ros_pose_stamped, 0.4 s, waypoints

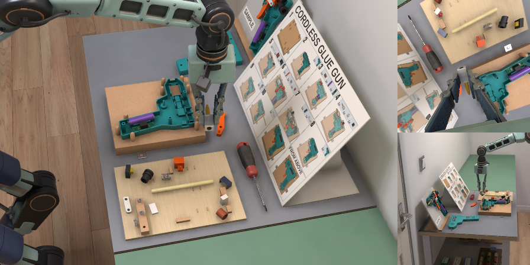R 598 -132 930, 1 -1 -100, -98 18 -1, 20. Base. Camera 338 -1027 1880, 17 66 -73, 97 -23 3
pose: {position: {x: 0.5981, y: -0.1320, z: 0.9301}, orientation: {x: -0.640, y: 0.768, z: -0.005, w: 0.000}}
gripper: {position: 0.0199}
base: {forward: 0.0000, left: 0.0000, turn_left: 0.000}

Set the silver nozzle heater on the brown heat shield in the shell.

pose: {position: {x: 0.5626, y: 0.0104, z: 0.9247}, orientation: {x: -0.691, y: 0.723, z: 0.003, w: 0.000}}
gripper: {position: 0.0143}
base: {forward: 0.0001, left: 0.0000, turn_left: 0.000}
